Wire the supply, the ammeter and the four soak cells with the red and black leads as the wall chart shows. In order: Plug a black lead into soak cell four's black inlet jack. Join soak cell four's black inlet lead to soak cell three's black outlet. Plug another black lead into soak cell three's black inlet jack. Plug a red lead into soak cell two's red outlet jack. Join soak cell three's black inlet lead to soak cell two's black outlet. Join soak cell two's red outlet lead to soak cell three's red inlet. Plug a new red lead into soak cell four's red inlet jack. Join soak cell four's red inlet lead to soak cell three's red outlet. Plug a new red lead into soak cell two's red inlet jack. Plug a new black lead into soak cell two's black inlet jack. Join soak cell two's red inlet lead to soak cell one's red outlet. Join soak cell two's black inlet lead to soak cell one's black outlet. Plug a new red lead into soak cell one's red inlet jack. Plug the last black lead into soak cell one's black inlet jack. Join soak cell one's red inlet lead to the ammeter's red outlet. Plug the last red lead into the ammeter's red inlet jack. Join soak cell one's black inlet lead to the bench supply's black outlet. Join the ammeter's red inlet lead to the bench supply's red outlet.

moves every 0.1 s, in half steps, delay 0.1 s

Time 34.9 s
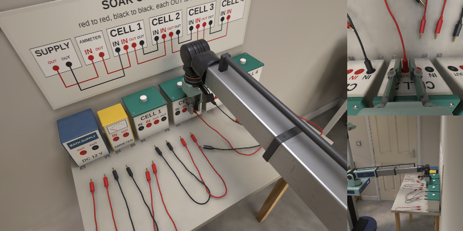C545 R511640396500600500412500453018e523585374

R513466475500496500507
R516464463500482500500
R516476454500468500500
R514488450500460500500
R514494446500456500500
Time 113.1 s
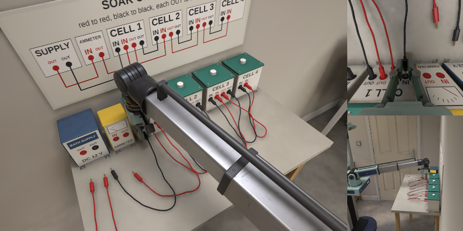C545 R468639367500600500412500453011e484585348

R494500513
R493500515
R492500514
R492500514
R491500515
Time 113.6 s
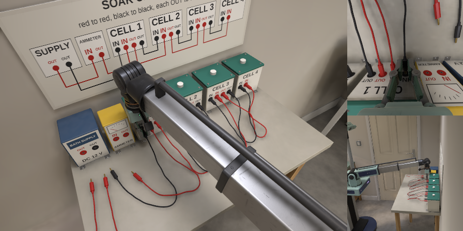C545 R467640369501600499412500453011e483585351

R490500517
R491500515
R491500518
R489500522
R487500525
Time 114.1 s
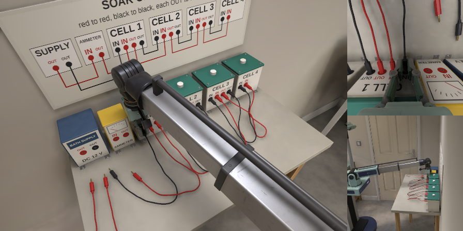C545 R466639371501600498412500453011e481585353

hold
R493500512
R496502507
R498502503
R501502498
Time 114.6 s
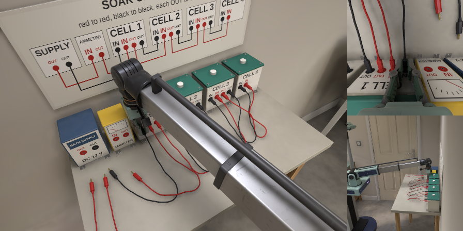C545 R465639372501600498412500453011e481585354

R502500497
R502500497
hold
hold
R502500497500500500510
R502500497500500500506
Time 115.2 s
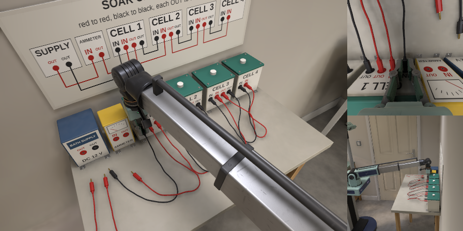C545 R465640371500600500412500453011e481585353

hold
hold
R502494497
R505480489
R506466475500498500507
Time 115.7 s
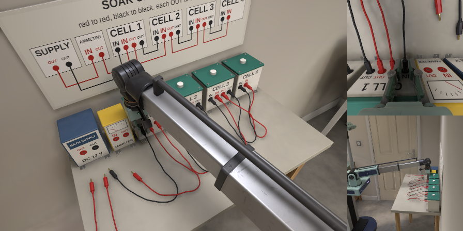C545 R466639371500600500412500453017e482585352

R501466452500488500500
R495476427500478500500
R486488403500466500500
R480496387500460500500
R478498379500458500500
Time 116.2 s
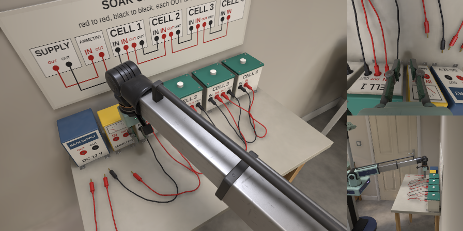C545 R465634358500600500419500441025e482580342

R478500386500460500500
R483500405500468500500
R487500433499476502500
R492500463
R496500484
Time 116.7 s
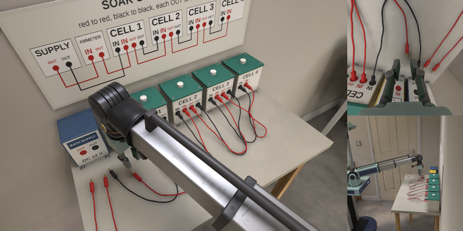C545 R461634338500600500436500423025e479581322

hold
hold
hold
R504528498500502500500
R509558494501504498500
R510588492501506498500
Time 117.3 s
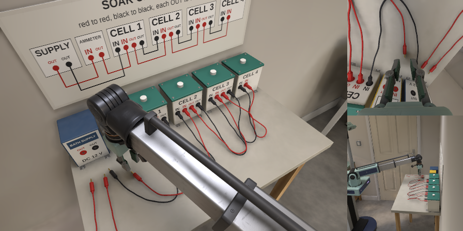C545 R461635336499600500436500423025e479581320

R509598494500506500500
R505582496500506500500
R503560499
R500532500
hold
